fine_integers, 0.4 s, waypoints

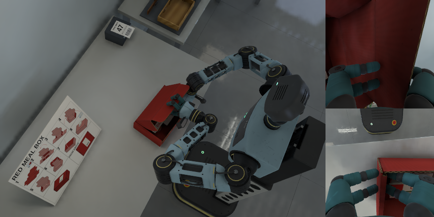R 387 -115 47, 0 10 -99, 7 99 10, 9, tips 19 -9 107, 19 16 108, -19 16 108, -19 -10 109. L 458 5 236, 98 -7 -16, 16 -1 99, 6, tips 19 15 107, 19 -7 102, -19 -7 101, -19 15 107. Base. Camera 327 604 1594, 9 -38 -92, -87 -47 11
38731,-11527,4685,1080,31348,1610,895,1858,-877,10742,1857,1638,10786,-1857,1591,10816,-1857,-1014,10880,45814,517,23620,13601,12739,10803,633,1859,1537,10681,1857,-715,10201,-1857,-730,10113,-1857,1457,10690,0,0,0

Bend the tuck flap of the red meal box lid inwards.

38509,-15294,9931,1007,31332,1628,2896,1858,-2264,10850,1857,2432,10872,-1857,2281,10923,-1857,-2292,10923,44453,596,27701,16347,15337,8745,3403,1859,2841,11213,1857,-2637,11118,-1857,-2598,11125,-1857,3342,11234,4,-1,4
